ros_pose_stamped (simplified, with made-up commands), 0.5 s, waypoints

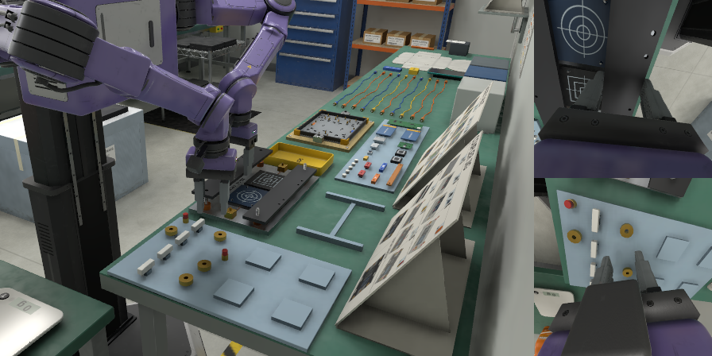R 381 -88 105, 1 0 -100, 92 39 0, 38. L 290 177 68, 0 0 -100, -100 0 0, 58. Base. Camera 846 -834 597, -38 82 -44, 90 44 4
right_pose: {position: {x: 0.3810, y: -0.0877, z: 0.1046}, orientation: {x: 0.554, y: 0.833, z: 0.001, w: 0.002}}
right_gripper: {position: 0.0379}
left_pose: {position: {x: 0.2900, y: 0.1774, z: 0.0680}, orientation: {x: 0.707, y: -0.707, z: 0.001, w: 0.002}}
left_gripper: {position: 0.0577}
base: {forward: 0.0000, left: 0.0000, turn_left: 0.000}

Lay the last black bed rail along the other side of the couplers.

right_pose: {position: {x: 0.3810, y: -0.0878, z: 0.1046}, orientation: {x: 0.554, y: 0.832, z: 0.001, w: 0.002}}
left_pose: {position: {x: 0.2899, y: 0.1779, z: 0.0534}, orientation: {x: 0.707, y: -0.707, z: 0.002, w: 0.002}}
left_gripper: {position: 0.0467}
base: {forward: -0.0001, left: 0.0000, turn_left: 0.000}
